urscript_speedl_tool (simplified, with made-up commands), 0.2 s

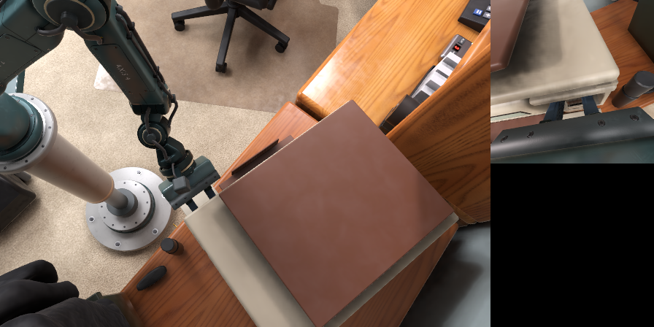R -39 729 113, 48 61 -63, -79 0 -61, 29. Camera 845, 4 95 30, 100 -4 0

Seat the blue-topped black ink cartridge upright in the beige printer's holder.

speedl(in_tool([-0.017, 0.003, 0.008, 0.00, 0.17, -0.01]), a=5)
rq_move(213)
